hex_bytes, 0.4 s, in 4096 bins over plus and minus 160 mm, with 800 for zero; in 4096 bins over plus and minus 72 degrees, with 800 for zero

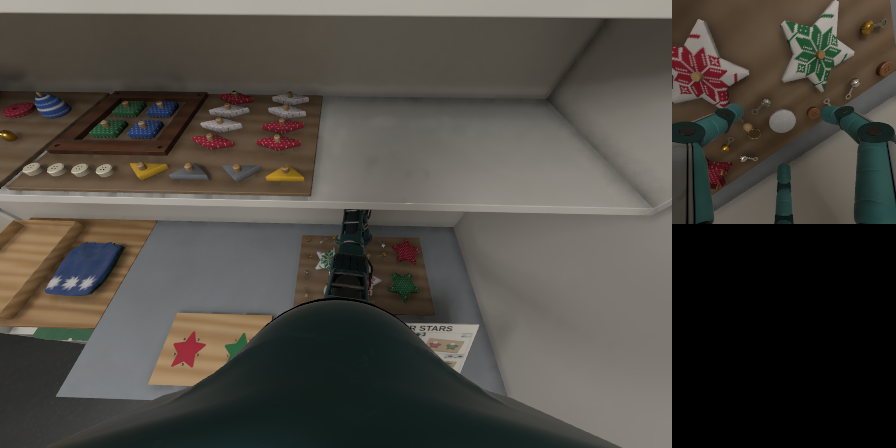R 73 794 439, -7 98 18, -35 -20 91, 100, tips 0 -62 153, 49 28 153, -49 28 153. Base. Camera 897, 0 83 56, 100 0 0

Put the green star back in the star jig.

42D3CC71E86C80A73150380080E80081F8117FE7EF8117FE800800800
